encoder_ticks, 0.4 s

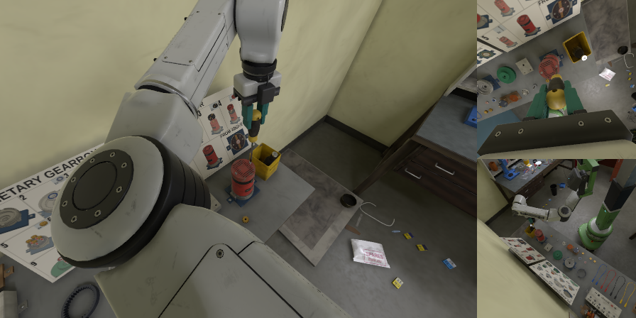R joints -51 83 74 77 -79 -104 134, 873 109 353, 0 0 -100, 37 -93 0, 31. Torso joints 587. Base. Head -6 52. Camera 517 187 651, 61 -6 -79, -10 -99 0
1469,2995,2888,2925,1144,863,3575,31,587,0,0,2048,1980,2640

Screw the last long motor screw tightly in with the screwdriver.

1470,2986,2871,2926,1157,850,2958,21,587,0,0,2048,1980,2640
